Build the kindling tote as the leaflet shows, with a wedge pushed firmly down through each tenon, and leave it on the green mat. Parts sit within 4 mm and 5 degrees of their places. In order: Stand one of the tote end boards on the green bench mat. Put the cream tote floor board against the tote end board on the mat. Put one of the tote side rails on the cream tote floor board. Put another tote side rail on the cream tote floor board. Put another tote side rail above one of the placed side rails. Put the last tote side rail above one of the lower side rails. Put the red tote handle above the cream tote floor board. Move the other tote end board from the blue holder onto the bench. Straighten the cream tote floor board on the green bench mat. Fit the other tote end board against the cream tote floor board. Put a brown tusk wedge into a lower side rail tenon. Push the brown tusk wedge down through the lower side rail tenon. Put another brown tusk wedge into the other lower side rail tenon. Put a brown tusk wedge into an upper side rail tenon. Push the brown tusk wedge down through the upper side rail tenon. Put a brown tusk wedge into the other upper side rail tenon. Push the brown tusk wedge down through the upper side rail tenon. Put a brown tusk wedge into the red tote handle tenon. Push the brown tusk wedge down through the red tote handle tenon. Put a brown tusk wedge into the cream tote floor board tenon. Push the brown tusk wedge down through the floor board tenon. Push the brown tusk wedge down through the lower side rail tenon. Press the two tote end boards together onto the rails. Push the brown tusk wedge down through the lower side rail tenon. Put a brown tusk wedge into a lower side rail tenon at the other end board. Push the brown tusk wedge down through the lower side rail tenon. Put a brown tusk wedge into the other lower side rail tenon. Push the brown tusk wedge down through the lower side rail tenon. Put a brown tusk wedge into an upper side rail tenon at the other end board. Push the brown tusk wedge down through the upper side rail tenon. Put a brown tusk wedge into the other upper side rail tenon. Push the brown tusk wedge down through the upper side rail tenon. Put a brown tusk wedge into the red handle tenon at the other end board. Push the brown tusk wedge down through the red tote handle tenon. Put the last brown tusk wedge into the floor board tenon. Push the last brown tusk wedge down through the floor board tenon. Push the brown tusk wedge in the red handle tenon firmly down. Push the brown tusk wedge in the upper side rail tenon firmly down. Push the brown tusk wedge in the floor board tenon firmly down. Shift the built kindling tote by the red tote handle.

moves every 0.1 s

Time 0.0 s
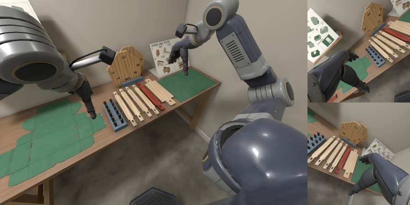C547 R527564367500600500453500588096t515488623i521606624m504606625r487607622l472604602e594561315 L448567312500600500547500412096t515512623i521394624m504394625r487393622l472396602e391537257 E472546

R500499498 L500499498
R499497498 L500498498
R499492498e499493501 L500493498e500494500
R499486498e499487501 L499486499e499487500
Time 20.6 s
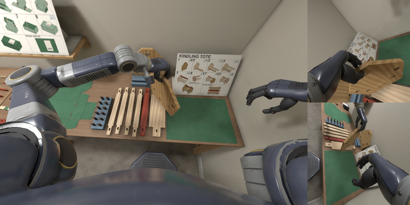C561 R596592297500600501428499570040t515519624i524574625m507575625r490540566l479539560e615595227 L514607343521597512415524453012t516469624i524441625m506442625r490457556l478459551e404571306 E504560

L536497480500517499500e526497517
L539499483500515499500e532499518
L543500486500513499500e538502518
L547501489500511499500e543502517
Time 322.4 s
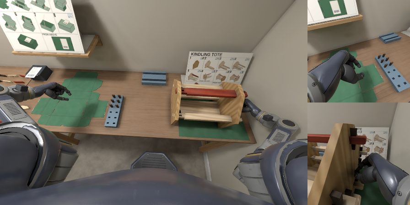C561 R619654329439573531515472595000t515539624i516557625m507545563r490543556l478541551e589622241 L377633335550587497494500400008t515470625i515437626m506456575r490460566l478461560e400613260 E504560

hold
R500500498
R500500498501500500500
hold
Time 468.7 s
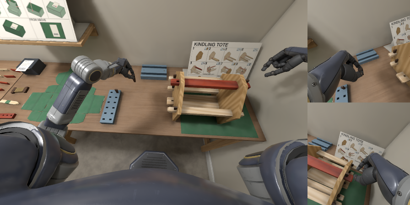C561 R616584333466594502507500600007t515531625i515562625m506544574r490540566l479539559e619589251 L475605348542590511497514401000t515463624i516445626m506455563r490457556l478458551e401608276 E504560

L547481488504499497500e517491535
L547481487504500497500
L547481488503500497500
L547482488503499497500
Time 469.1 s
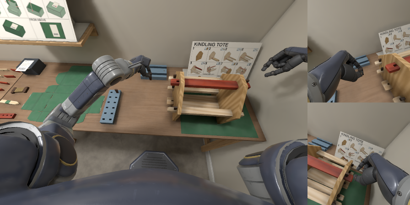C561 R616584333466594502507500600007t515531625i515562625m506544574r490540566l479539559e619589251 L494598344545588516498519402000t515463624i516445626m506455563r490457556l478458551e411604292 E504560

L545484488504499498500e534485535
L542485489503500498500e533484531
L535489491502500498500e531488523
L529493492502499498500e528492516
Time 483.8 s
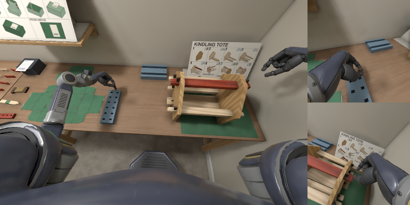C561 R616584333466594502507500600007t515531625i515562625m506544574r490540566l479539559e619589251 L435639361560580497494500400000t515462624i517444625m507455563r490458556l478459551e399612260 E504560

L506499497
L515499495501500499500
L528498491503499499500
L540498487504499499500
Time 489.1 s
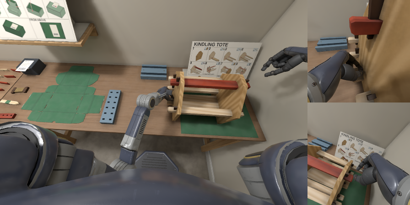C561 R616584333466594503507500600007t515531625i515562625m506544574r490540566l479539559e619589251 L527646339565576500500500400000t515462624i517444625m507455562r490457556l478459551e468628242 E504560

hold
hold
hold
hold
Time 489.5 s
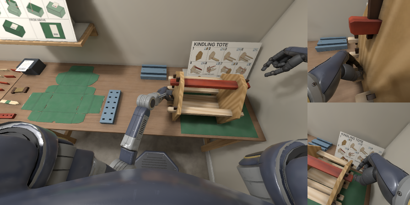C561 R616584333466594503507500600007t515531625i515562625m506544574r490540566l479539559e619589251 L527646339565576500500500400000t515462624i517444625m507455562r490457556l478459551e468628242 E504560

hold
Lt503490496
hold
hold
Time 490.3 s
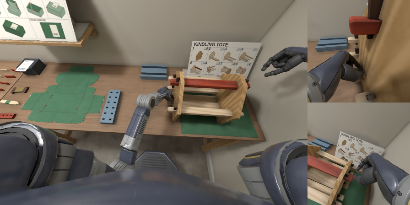C561 R616584333466594503507500600007t515531625i515562625m506544574r490540566l479539559e619589251 L527646339565576500500500400000t516462624i516444625m507455562r490457556l478459551e468628242 E504560

L499500499t500502500i500497500
Lt501503500i500496500
Lt501503500
Lt500503500m500501503r500502502l500501502
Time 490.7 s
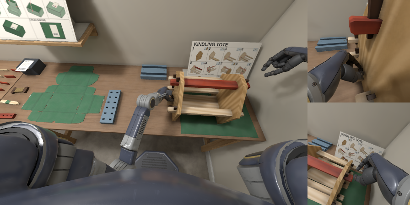C561 R616584333466594503507500600007t515531625i515562625m506544574r490540566l479539559e619589251 L527646339565576500500500400003t516465624i516440625m507455562r490457556l478459551e468628242 E504560

Lt500503500m500501505r500502504l500500503
hold
Lt500501500m500501503r500500503l500500502
L499498499501500500500m500500502r500500502
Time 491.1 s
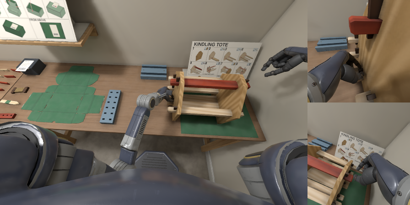C561 R616584333466594503507500600007t515531625i515562625m506544574r490540566l479539559e619589251 L527646340565576500500500400006t516468624i516439626m507456567r490459559l478459554e468628242 E504560

L499494498503501501500
L498489496506503502500i499500500l501501501
L498485493509504502500m499500502r500500502l501501503
L498486491509504502500i499499500r500501503l501501503
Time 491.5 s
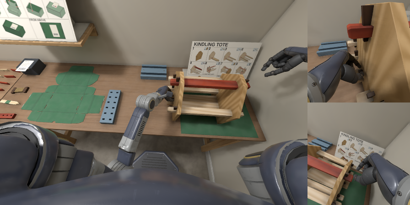C561 R616584333466594502507500600007t515531625i515562625m506544574r490540566l479539559e619589251 L527642338563578505496509400006t516468624i516438626m507456569r490459562l478460556e464629241 E504560

L498494490505503502500m500500502r500501503l501501503
L498502491m500500502r500501503l500500502
L499508495t499501500m500500502
L499510498m500500502l500500501
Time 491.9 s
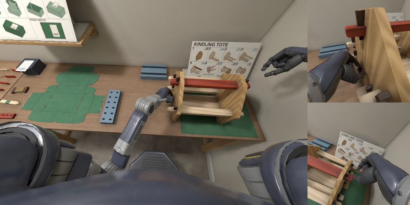C561 R616584333466594503507500600007t515531625i515562625m506544574r490540566l479539559e619589251 L526642335561579506493513401006t515468624i515437626m506456572r490460565l479461559e457630240 E504560

L499510499m500500502
L499509499m500500502
L499508499
L499508499
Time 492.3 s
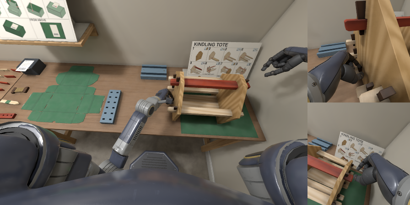C561 R616584333466594503507500600007t515531625i515562625m506544574r490540566l479539559e619589251 L527645336562578507494514401006t515469624i516438625m506456574r490460566l479461559e455631241 E504560

hold
hold
hold
hold
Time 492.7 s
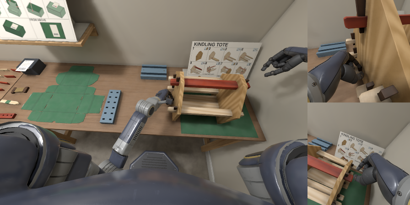C561 R616584333466594502507500600007t515531625i515562625m506544574r490540566l479539559e619589251 L527646336562578507493514401006t515469624i516438625m506456574r490460566l479461559e455631240 E504560

L499502498500500500500i499499500
hold
hold
hold
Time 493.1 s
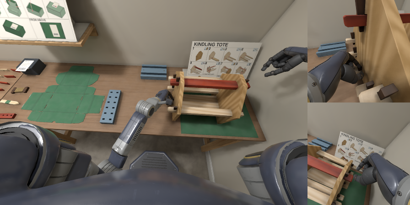C561 R616584333466594503507500600007t515531625i515562625m506544574r490540566l479539559e619589251 L527647336562578507493514401007t515469624i515438625m506456574r490460566l479461559e454631240 E504560

hold
hold
hold
hold
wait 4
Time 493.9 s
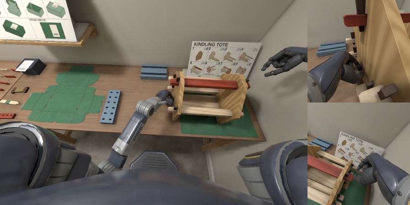C561 R616584333466594503507500600007t515531625i515562625m506544574r490540566l479539559e619589251 L527647335562578507493514401007t515469624i515437625m506456574r490460566l479461559e454631240 E504560

hold
hold
hold
hold
R497501498501500500500 L499497499t500501500i500499500
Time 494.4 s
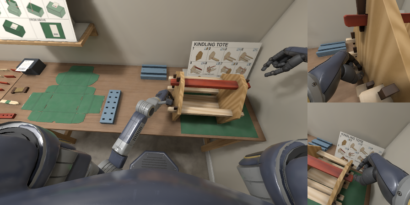C561 R616584333466594503507500600007t515531625i515562625m506544574r490540566l479539559e619589251 L527647335562578507493514401007t515469624i515437625m506456574r490460566l479461559e454631240 E504560

R494504496503500501500 L497494499
R490509493505500502500 L492491498499501499500
R487512491506500502500 L486487497498501498500
R486513491506500503500 L478483496498500498500
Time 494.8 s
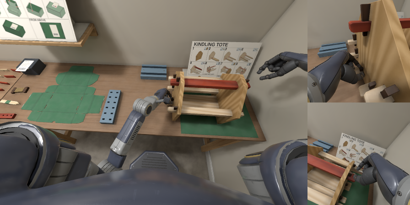C561 R612588331463593509507493600007t515531625i515562625m506544574r490540566l479539559e615596248 L523643335563578505493512401008t515470624i515437625m506456574r490460566l479461559e453631241 E504560

R486512491506500503500 L472481494497500499500
R489509493505500502500 L470479492497500500500
R493506495503500501500 L470477491497500500500
L472477490497500501500
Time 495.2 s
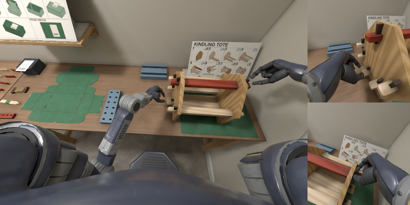C561 R608592329460591516508486599007t515531625i515562625m506544574r490540566l479539559e610604244 L511634332564577502493508401008t515470624i515437625m506456574r490460566l479461559e444631243 E504560

L472477490497500502500
R499499499 L472477490497500502500e523500497
R499499499501500500500 L473476490497500501500e539499498
L473477491497500501500e554495502
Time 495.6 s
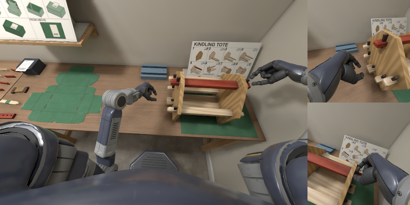C561 R608593329460590516508486599007t515531625i515562625m506544574r490540566l479539559e609605243 L501625329562579499494504400008t515470624i515437625m506456574r490460566l479461559e451631242 E504560

R499499499500500500500 L475479491497500502500e558491508
L481484493e544491511
L488490495e527493511
L493496497e514496507
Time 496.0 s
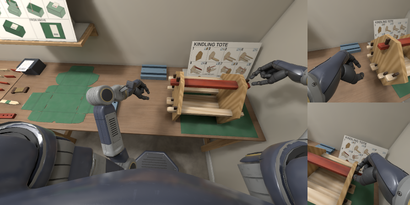C561 R608593329460590516508486599007t515531625i515562625m506544574r490540566l479539559e609605244 L491617326560580497494501400008t515470624i515437625m506456574r490460566l479461559e469628245 E504560

Le505498503
L499500499499500500500
hold
hold
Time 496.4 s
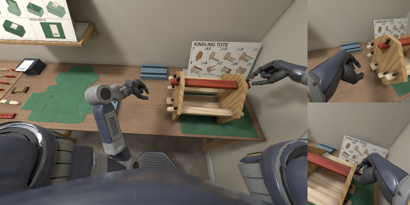C561 R608592329460590516508486599007t515531625i515562625m506544574r490540566l479539559e609605244 L490616325560580496494500400008t515470624i515437625m506456574r490460566l479461559e471628246 E504560

hold
hold
R498502499
R498506500
R498507500
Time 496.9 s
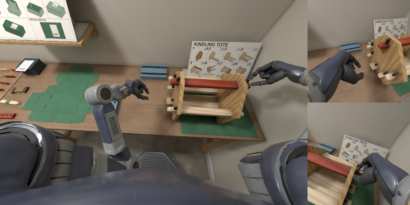C561 R607594329460590516508486599007t515531625i515562625m506544574r490540566l479539559e609606243 L490616325560580496494500400008t515470624i515437625m506456574r490460566l479461559e471628246 E504560

R499507500500500501500
R499507500
R499506499
R498507499
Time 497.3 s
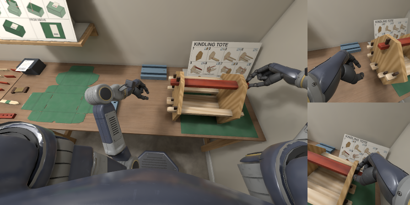C561 R608597330459590516508486599006t515531625i516562625m506544574r490540566l479539559e607607243 L491616326560580496494500400008t515470624i515437625m506456574r490460566l479461559e471628246 E504560

R498506499
hold
hold
hold
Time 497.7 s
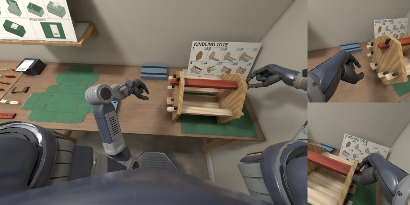C561 R607598330459590517508485599006t515531625i516561625m506544574r490540566l479539559e607608243 L491616326560580496494500400008t515470624i515437625m506456574r490460566l479461559e471628246 E504560

hold
Ri499501501 L499499499
Ri499502501
R499502499
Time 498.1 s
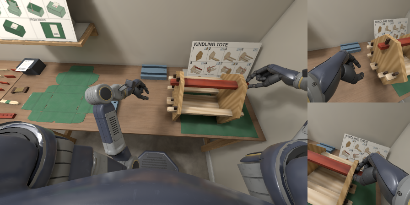C561 R607598330459590516508486599006t515531625i515562626m506544574r490540566l479539559e606608243 L491616326560580496494500400008t515470624i515437625m506456574r490460566l479461559e471627246 E504560

hold
Ri499502500
hold
hold
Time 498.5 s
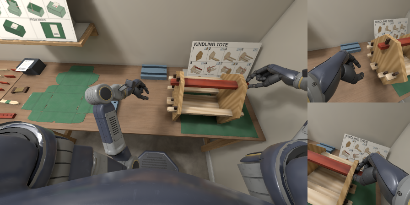C561 R607598330459590517508485599006t515531625i515562625m506544574r490540566l479539559e607608243 L491616326560580496494500400008t515470624i515437625m506456574r490460566l479461559e472627246 E504560

hold
hold
hold
hold
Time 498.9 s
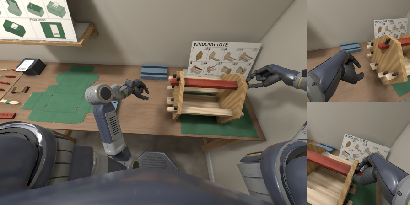C561 R607598330459590517508485599007t515531625i515562625m506544574r490540566l479539559e606608243 L491616326560580496494500400008t515470624i515437625m506456574r490460566l479461559e472627246 E504560

hold
hold
hold
hold
hold
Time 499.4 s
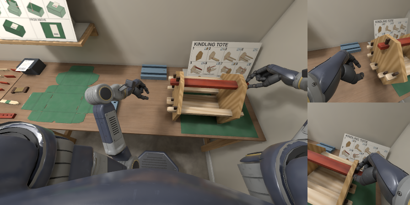C561 R607598330459590516508486599007t515531625i515563625m506544574r490540566l479539559e606608243 L491616326560580496494500400008t515470624i515437625m506456574r490460566l479461559e472627246 E504560

hold
hold
hold
hold
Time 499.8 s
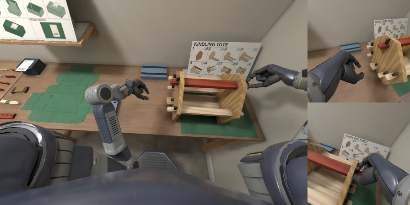C561 R607598330459590516508486599007t515531625i515563626m506544574r490540566l479539559e606608243 L491616326560580496494500400008t515470624i515437625m506456574r490460566l479461559e471627246 E504560

Ri499501500
hold
hold
Ri499500500
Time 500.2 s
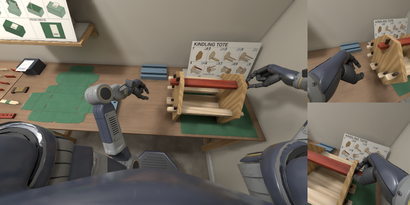C561 R607598330459590516508486599007t515531625i515563625m506544574r490540566l479539559e606608243 L491616326560580496494500400008t515470624i515437625m506456574r490460566l479461559e471627246 E504560

R498499499
R498496498
R499490497
R500486494501500500500i500499500
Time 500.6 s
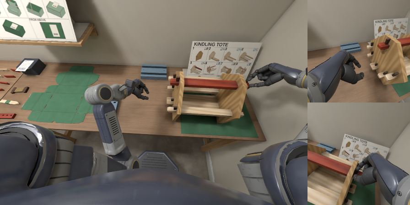C561 R607595329459590516508486599007t515531625i515563626m506544574r490540566l479539559e607607243 L490616325560580496494500400008t515470624i515437625m506456574r490460566l479461559e471627246 E504560

R503490484
R505497474502500501500e496504483
R503509468
R500521466500500501500
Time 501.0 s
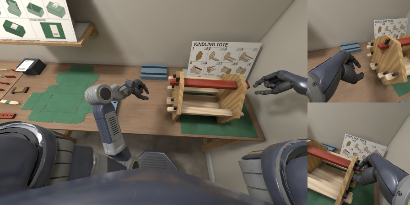C561 R609597318458589518508484598007t515531625i515562626m506544574r490540566l479539559e605610237 L490616325560580496494500400008t515470624i515437625m506456574r490460566l479461559e471628246 E504560

R496527469
R493527474
R492524479499499500500
R493521483499499501500
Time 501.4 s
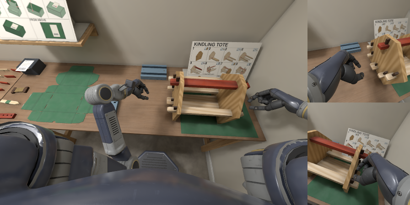C561 R607609307458589517508485598007t515531625i515562626m506544574r490540566l479539559e592619231 L490616326560580496494500400008t515470624i515437625m506456574r490460566l479461559e471627246 E504560

R495519485
R495516487499499500500e480511503
R496512491
R497508494
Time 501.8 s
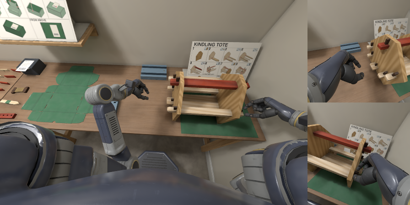C561 R605616303457589516507485599007t515531625i515562626m506544574r490540566l479539559e584624231 L491616326560580496494500400008t515470624i515437625m506456574r490460566l479461559e471628246 E504560

hold
hold
hold
R499502500
